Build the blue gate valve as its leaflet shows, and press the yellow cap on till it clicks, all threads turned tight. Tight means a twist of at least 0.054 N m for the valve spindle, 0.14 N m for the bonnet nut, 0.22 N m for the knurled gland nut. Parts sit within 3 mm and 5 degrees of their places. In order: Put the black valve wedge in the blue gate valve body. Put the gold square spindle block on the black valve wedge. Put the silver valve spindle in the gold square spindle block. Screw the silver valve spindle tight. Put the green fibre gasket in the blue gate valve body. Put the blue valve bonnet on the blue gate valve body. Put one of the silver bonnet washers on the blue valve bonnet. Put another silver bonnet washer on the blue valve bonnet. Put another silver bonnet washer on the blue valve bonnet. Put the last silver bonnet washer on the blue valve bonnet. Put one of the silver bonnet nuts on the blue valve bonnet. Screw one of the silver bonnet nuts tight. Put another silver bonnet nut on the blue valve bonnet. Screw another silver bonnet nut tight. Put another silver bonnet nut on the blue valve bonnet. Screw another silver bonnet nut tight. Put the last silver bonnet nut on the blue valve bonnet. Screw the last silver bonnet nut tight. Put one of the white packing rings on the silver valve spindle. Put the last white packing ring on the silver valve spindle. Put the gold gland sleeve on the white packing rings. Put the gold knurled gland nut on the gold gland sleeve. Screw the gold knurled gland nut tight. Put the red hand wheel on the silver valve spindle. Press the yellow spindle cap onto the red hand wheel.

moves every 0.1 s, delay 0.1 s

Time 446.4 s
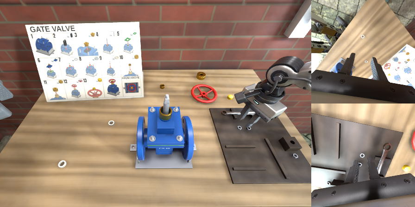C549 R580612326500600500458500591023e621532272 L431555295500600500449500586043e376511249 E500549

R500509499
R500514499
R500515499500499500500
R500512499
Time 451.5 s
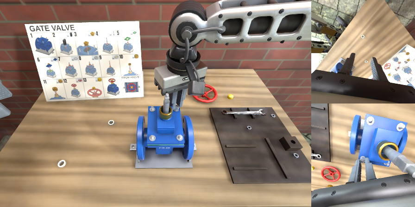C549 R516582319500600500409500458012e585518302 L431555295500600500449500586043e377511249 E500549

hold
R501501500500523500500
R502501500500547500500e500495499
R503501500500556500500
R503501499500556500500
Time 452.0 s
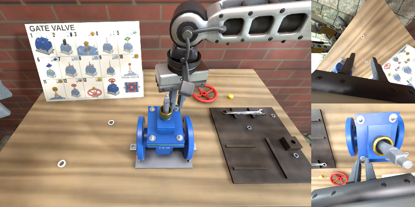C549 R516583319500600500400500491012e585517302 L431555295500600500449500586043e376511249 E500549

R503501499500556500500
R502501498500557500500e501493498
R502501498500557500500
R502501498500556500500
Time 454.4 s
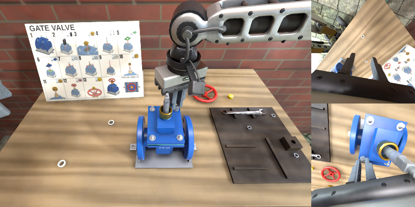C549 R516582319500600500408500460012e585518302 L431555295500600500449500586043e377511249 E500549

R503500500500555500500
R503500499500556500500e501493498
R503500499500556500500
R502500498500556500500
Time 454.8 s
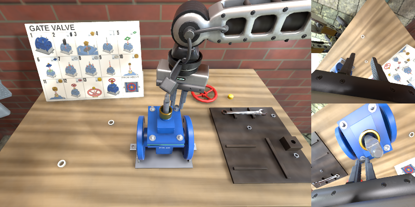C549 R516582319500600500402500522012e586516301 L431555295500600500449500586043e377511249 E500549

R502500498500557500500
R502500498500557500500e501492498
R501500497500556500500
R501500497500552500500
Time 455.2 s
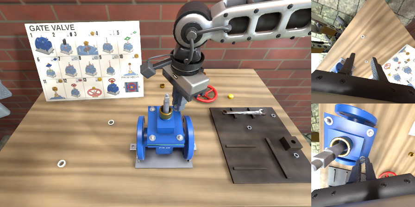C549 R517583319500600500460500592012e586514301 L431555295500600500449500586043e377511249 E500549

R500500498500533500500
R500500499500509500510
R500500501500479500508
R500500502500456500500
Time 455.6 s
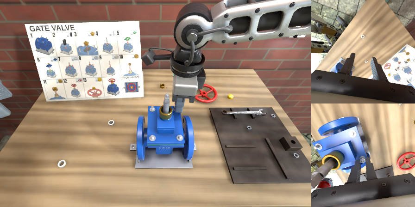C549 R517583318500600500508500600022e586513300 L431555295500600500449500586043e377511249 E500549

R500500503500445500500e499504501
R499500503500444500500
R498500502500444500500
R498500501500443500500
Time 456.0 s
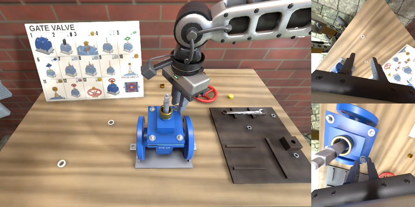C549 R517582319500600500439500579020e586514301 L431555295500600500449500586043e377511249 E500549

R497500501500443500500
R497500501500444500500e497503502
R497500501500444500500
R498500500500447500487
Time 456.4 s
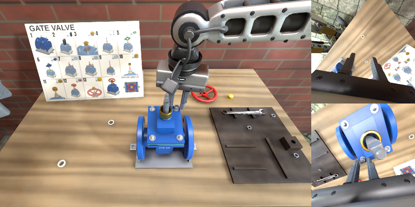C549 R516583319500600500402500518020e585517302 L431555295500600500449500586043e377511249 E500549

R499500499500467500500
R500500500500488500500
R500500500
R500500500500504500500
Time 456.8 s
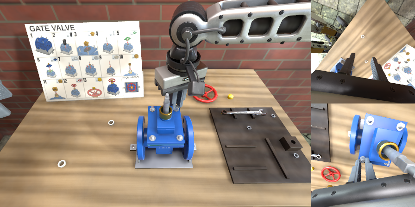C549 R516583319500600500409500459012e585519302 L431555295500600500449500586043e377511249 E500549

R501500500500523500500
R502500500500544500500e502493498
R503500500500554500500
R503500499500556500500
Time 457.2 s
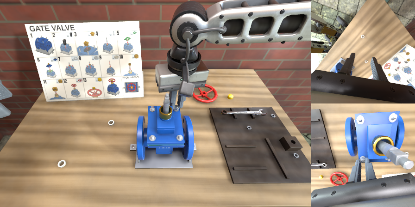C549 R516583319500600500400500491012e585518302 L431555295500600500449500586043e377511249 E500549

R503500499500557500500
R502500498500557500500
R502500498500556500500e500492498
R502500498500556500500
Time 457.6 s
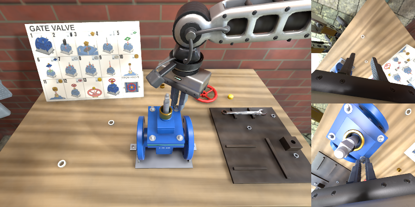C549 R517583319500600500426500568012e586516301 L431555295500600500449500586043e377511249 E500549

R501500497500556499500
R501500497500553500500
R500500498500533500500
R500500499500512500500
